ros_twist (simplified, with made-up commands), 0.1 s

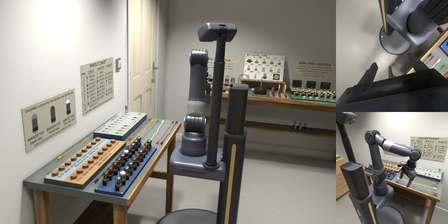R 50 -272 244, -14 26 -95, 52 84 16, 88. Base. Camera -168 1675 767, 21 -93 -29, -97 -23 3

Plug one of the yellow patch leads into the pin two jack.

twist: {linear: {x: 0.184, y: 0.103, z: -0.002}, angular: {x: 0.24, y: 0.24, z: -0.63}}
gripper: {position: 0.084}
cmd_vel: {linear: {x: 0.000, y: 0.000}, angular: {z: 0.00}}
